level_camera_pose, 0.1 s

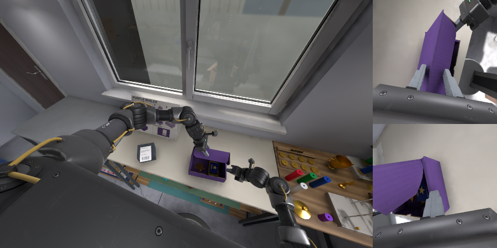R 269 782 307, -37 80 47, 84 51 -19, 0. L 126 663 378, 42 90 -9, -22 1 -98, 40. Base. Camera 863, 0 74 67, 100 0 0
R567695327463580547584551481000 L532666345542590491478501402040 B500500500

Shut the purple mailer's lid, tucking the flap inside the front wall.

R567697327463580547584550481000 L530671339544590504478515404040
